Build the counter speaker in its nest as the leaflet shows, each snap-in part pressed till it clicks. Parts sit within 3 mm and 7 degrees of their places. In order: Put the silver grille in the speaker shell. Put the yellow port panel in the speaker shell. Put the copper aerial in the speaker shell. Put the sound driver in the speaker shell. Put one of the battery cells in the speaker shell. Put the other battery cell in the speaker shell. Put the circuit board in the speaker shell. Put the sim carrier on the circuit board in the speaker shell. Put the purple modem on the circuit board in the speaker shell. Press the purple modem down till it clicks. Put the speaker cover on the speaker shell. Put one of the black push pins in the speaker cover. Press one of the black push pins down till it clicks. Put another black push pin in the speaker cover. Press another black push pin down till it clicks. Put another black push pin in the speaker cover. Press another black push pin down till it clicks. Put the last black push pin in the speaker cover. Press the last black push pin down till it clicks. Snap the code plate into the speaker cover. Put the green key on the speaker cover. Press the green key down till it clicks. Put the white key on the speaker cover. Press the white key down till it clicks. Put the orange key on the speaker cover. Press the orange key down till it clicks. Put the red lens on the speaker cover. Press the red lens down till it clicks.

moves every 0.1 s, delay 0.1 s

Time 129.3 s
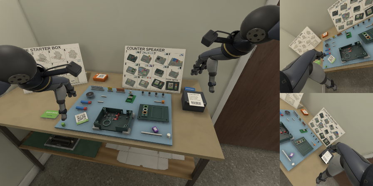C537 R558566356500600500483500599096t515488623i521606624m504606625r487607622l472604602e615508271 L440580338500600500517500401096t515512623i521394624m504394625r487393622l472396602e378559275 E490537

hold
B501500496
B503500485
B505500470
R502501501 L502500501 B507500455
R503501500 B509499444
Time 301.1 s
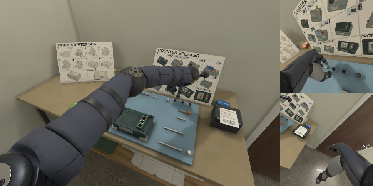C537 R627565285500600500554500584096t515488623i521606624m504606625r487607622l472604602e612508184 L554624408500600500528500404013t515473625i515434625m506457574r490460566l478461560e494558340 E533537

hold
L503507501
L505514501
L504518500
L502516501
L500513500
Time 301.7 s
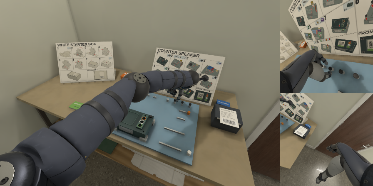C537 R627565285500600500554500584096t515488623i521606624m504606625r487607622l472604602e612508184 L555631409500600500528499404013t515473625i515434625m506457574r490460566l478461560e498564338 E533537

L500509500
L500505500
hold
hold
Lt500495500i500504500
L499500500t500494500i500505500
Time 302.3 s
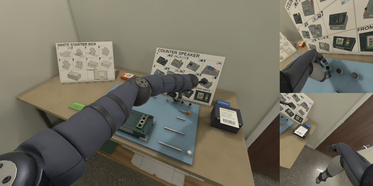C537 R627565285500600500554500584096t515488623i521606624m504606625r487607622l472604602e612508184 L555633409500600500528500404012t515473625i515434625m506457574r490460566l478461560e498566338 E533537

Lt500494500i500505500
Lt500494500i501505500
Lt500495500i501505500
Lt500499499i501505500
Lt500495498i500504498
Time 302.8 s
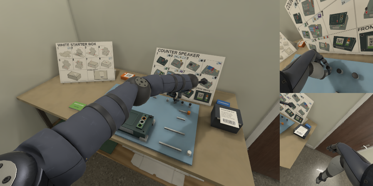C537 R627565285500600500554500584096t515488623i521606624m504606625r487607622l472604602e612507184 L555633409500600500528500404002t515466625i516440626m506457574r490460566l478461560e498566338 E533537

Lt501490497i501508497m500500497r500500497l501500498
Lt501488496i501509496
Li501509497m500500497r500500497l501500497
Lm500500497r500500497
Lm500500497l501500497
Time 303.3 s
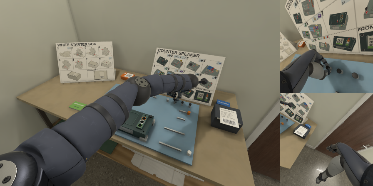C537 R627565285500600500554500584096t515488623i521606624m504606625r487607622l472604602e612508184 L555633409500600500528500404001t515465624i516441625m506456571r490460563l479461557e498566338 E533537

L500499500t501490497m500500497r500500497
L500495500
L500490500m500500497r499500497l500500498
L499487500
L497487499m500500497r500499498l500499498
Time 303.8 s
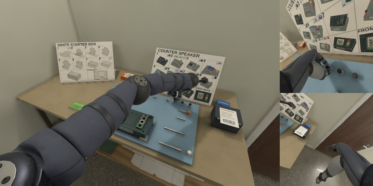C537 R627565285500600500554500584096t515488623i521606624m504606625r487607622l472604602e612508184 L555630409500600500528500404001t515465624i516441625m506456567r490460559l479461553e497563339 E533537

Re500499500 L489486496500500501500e482481509
L479485493m500499497r500499499l500499499
L466485490500500500500
L458487486r499499499l500499499
L453489484500500500500e445476511
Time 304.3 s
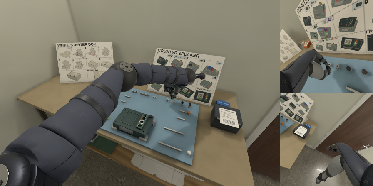C537 R627566285500600500554500584096t515488623i521606624m504606625r487607622l472604602e612508184 L544623405500600501528501404001t515465624i516441625m506455563r490459557l479459552e478551346 E533537

L452491483500500500500e445478506
L451492483500500500500r500498499l500499500e447483503
L451493483
L450495483500500501500
L450496484
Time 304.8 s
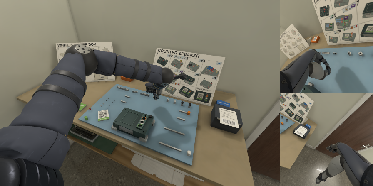C537 R627566285500600500554500584096t515488623i521606624m504606625r487607622l472604602e612508184 L517618395500600502528502404001t515465624i516441625m506455563r490457556l478458551e448543347 E533537

L451498483500500500500
L452499483e449509488
L456500485
L461501487500500501500
L468503489
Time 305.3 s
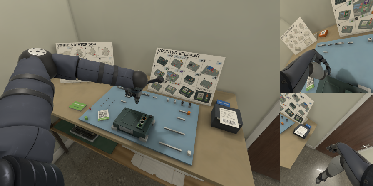C537 R627565285500600500554500584096t515488623i521606624m504606625r487607622l472604602e612508184 L492617386500600503528503404001t515465624i516441625m506455563r490457556l478458551e422547340 E533537

L475506491500500500500
L484509495e482512492
L492510498e492511497
Le499507500
L500502500
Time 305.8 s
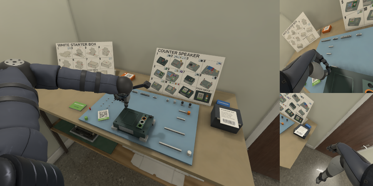C537 R627566285500600500554500584096t515488623i521606624m504606625r487607622l472604602e612508184 L482621383500600503528503404001t515465624i516441625m506455563r490457556l478458551e414552336 E533537

hold
hold
hold
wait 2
L501500499501500500500
hold
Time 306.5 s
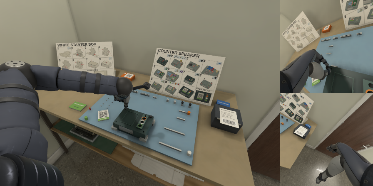C537 R627566285500600500554500584096t515488623i521606624m504606625r487607622l472604602e612507184 L482621383500600503528503404001t515465624i516441625m506455563r490457556l478458551e414552336 E533537

L501502499
L500504499
L500504500
L500504500
L500503500
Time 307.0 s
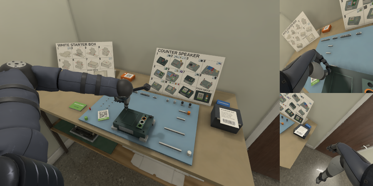C537 R627566285500600500554500584096t515488623i521606624m504606625r487607622l472604602e612508184 L482623383500600504528504404001t515465624i516441625m506455563r490457556l478458551e414553336 E533537

L500503500
L500502500500500499500
hold
hold
hold
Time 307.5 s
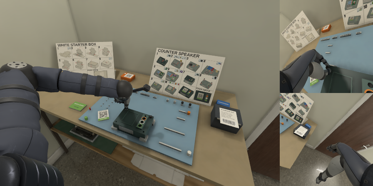C537 R627566285500600500554500584096t515488623i521606624m504606625r487607622l472604602e612508184 L482624383501600504528503404001t515464624i516441625m506455563r490457556l478458551e414553336 E533537

hold
Lt500495499i501505499
Lt501500500i500501500
Lt500502500i500499500
Lt500503500i500498500
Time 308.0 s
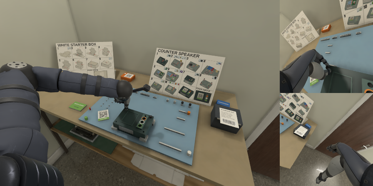C537 R627566285500600500554500584096t515488623i521606624m504606625r487607622l472604602e612508184 L482624383501600504528503404004t515466624i516440626m506455563r490457556l478458551e414553336 E533537

L500500500t500503500i500496500
Lt500503500
Lt500503500m500500502r500501502l500501501
Lt500503500i499499500m500501507r500502506l501502505
Li499499500m500501505r500501505l500501503
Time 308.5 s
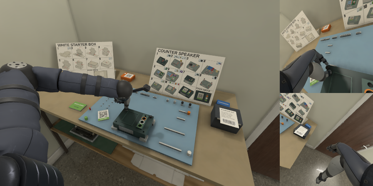C537 R627566285500600500554500584096t515488623i521606624m504606625r487607622l472604602e612508184 L482624383501600504528503404010t515471624i515435626m506456565r490458558l478459553e414553336 E533537

Lm500502505r500501503l501501505
L500497500m500502504r500500502l500501504
L500492500r500500502
L501488498m500500502r500500502
L501487495499500501500m500499502r500500502l501500501
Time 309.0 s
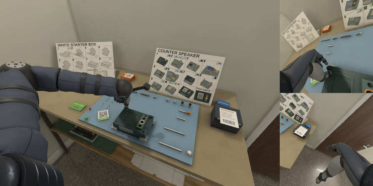C537 R627566285500600500554500584096t515488623i521606624m504606625r487607622l472604602e612508184 L483621382501600504528503404010t515472624i515434626m506458571r490459563l478461559e413552336 E533537

L502491492497500501500r500500502
L503496490497500501500
L502500492m500499501r500501501
L501504497m500499501r500501501
L500507499m500499501e502498501
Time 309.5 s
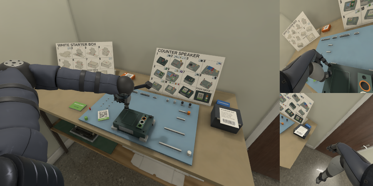C537 R627566285500600500554500584096t515488623i521606624m504606625r487607622l472604602e612508184 L483619379500600501528501404011t515472624i515435626m506457573r490460566l479461559e414552336 E533537

L500507500
L501506500
L500508499499500500500
L498509499
L498508500
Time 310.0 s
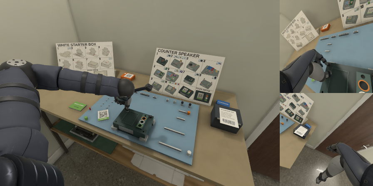C537 R627566285500600500554500584096t515488623i521606624m504606625r487607622l472604602e612508185 L484622379500600501528501404010t515472624i515436625m506457574r490460566l479461559e414551337 E533537

L498511499
L498513499i500498500
L498515498
L498517498i500497501
L498517498
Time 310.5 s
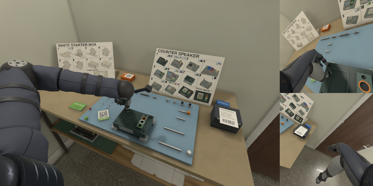C537 R627566286500600500554500584096t515488623i521606624m504606625r487607622l472604602e612508185 L484623380500600503528503404010t515472624i515436624m506457574r490460566l479461559e415552338 E533537

Li500496502
hold
hold
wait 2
L499513498
Li499497502
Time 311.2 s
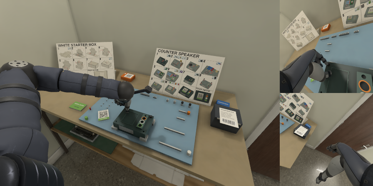C537 R627565286500600500554500584096t515488623i521606624m504606625r487607622l472604602e612508185 L483623379500600503528503404011t515472624i515435625m506457574r490460566l479461559e415552338 E533537

L499513498
hold
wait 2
L498509500t500501500i500496500
L499504501
L499498502
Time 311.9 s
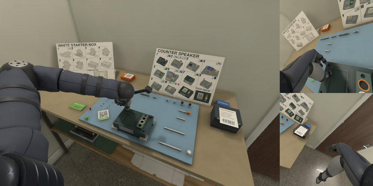C537 R627565285500600500554500584096t515488623i521606624m504606625r487607622l472604602e612508185 L483623379500600502528502404012t515472624i515434626m506457574r490460566l479461559e414552337 E533537

L500491501
L503484501499501500500i500499500
L509481502500502500500i500502499
L522485507500504500500e517489508
L535492511500505500500i500502500e530487514
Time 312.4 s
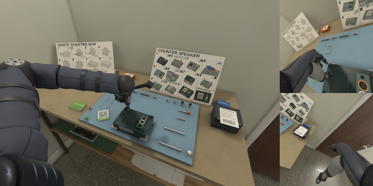C537 R627565285500600500554500584096t515488623i521606624m504606625r487607622l472604602e612508185 L486616380500600500526501403013t515472624i515433626m506456574r490460566l479461559e418549338 E533537

L545495515500505500500
L550498515500505500500
L551499515500506500500
L550500515500506500500
L550501515500506499500e546498508
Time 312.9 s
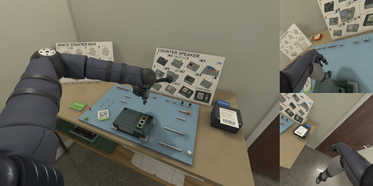C537 R627565285500600500554500584096t515488623i521606624m504606625r487607622l472604602e612507184 L512615388499600500515500401012t515472624i515434626m506457574r490460566l479461559e442546346 E533537

L550502516501506499500
L549502516501506500500
L549504515501505500500
L549505515501505499500
L548506515500506499500
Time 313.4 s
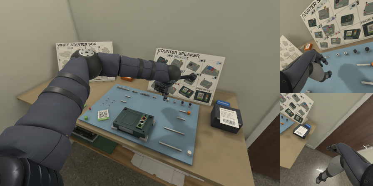C537 R627565285500600500554500584096t515488623i521606624m504606625r487607622l472604602e612507184 L540616396499600500505500400012t515472624i515434626m506457574r490460566l479461559e468550348 E533537

L544506514500506499500e545510492
L539507513501505500500
L532508511502504500500
L525510508501503499500
L514511506501502499500
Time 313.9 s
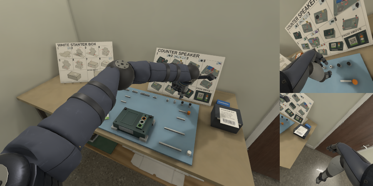C537 R627565285500600500554500584096t515488623i521606624m504606625r487607622l472604602e611507184 L561620403499600500495500400012t515472624i515434626m506457574r490460566l479461559e490557342 E533537

L506511503501502500500
L501507502
hold
hold
hold
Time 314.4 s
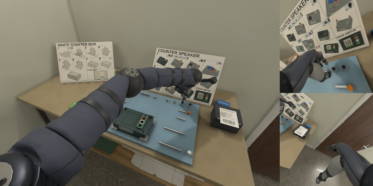C537 R627565285500600500554500584096t515488623i521606624m504606625r487607622l472604602e612507184 L564624404500600500493500400012t515472624i515434626m506457574r490460566l479461559e492560341 E533537

hold
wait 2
L502507500
L505514499
L504517499
L501517500500499500500
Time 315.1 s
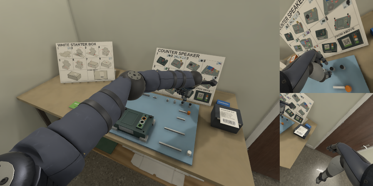C537 R627565285500600500554500584096t515488623i521606624m504606625r487607622l472604602e612507184 L565629404500600500493500400012t515472624i515434626m506457574r490460566l479461559e494563340 E533537

L501514500
L500510500
hold
hold
hold
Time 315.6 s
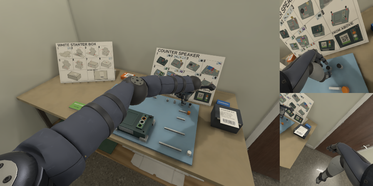C537 R627565285500600500554500584096t515488623i521606624m504606625r487607622l472604602e612507184 L566633404500600500494500400012t515472624i515434626m506457574r490460566l479461559e496566339 E533537

Lt500495500i500507500
hold
Li501507499
Lt500496500i501507500
Lt500496500i501506500
Lt500499500i500503499
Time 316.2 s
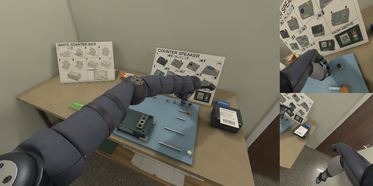C537 R627565285500600500554500584096t515488623i521606624m504606625r487607622l472604602e612507184 L566633404500600500494500400003t515467625i516441627m506457574r490460566l479461559e496566339 E533537

Lt500495498i501506497m500500499r500500499
Lt501491497i502510496m500500497r500500497l500500497
Lt501490497i502510496
Lt501490497i502511496m500500497r500500497
Lm500500497r500500497l501499498
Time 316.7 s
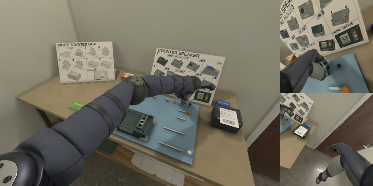C537 R627565285500600500554500584096t515488623i521606624m504606625r487607622l472604602e612507184 L566633404500600500494500400002t515467624i516443625m506456571r490460563l479461557e496566339 E533537

Lm500500497l501499498
L500498500m500500497r500500497l500499498
L500493500
L500489499m500500497r500499497l500500498
L499487499500501500500
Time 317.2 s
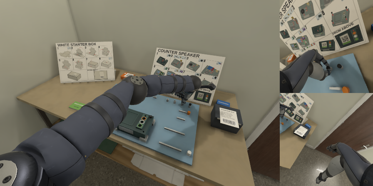C537 R627565285500600500554500584096t515488623i521606624m504606625r487607622l472604602e612507184 L566631404500600500494500400002t515466624i517443625m507456567r490460559l479459554e495565340 E533537

L497487497500504499500t502490497m500500497l500499498
L492487493500507499500e476484512
L484487487500511500500i501510497m500499498r499499499e466478514
L477488479500514500500e453479515
L472489473499516499500e447484514
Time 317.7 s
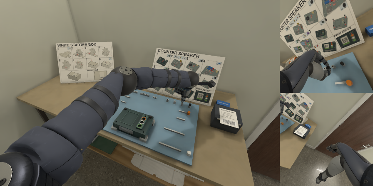C537 R627566285500600500554500584096t515488623i521606624m504606625r487607622l472604602e612507184 L561624400500600501481501402002t515466624i516443626m507456563r490459557l478458552e479555346 E533537

L469489470499518499500r500498499l500500499e445485510
L467492469500518500500e445487505
L467492468500518500500e447489501
L466493468500518500500
L465495468499518500500
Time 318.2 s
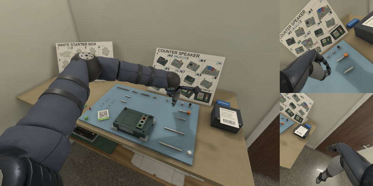C537 R627565285500600500554500584096t515488623i521606624m504606625r487607622l472604602e612507184 L544619383502600501450502414002t515466624i516442626m507455563r490457556l478458551e450549348 E533537

L466496468499518500500
L466496468500518500500e452498489
L466497468500518500500e453498486
L466498468500518500500e455502484
L467500469500518500500e457505482
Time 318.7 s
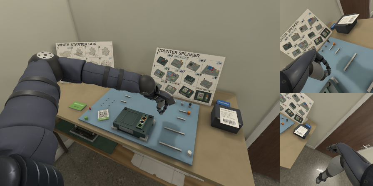C537 R627565285500600500554500584096t515488623i521606624m504606625r487607622l472604602e612507184 L525617365503600501424503435002t515466624i516442626m507455563r490457556l478458551e424549341 E533537

L468500470500518500500e459506480
L470502472500517500500
L474502476500516500500
L479504481500514500500
L485505486500511500500
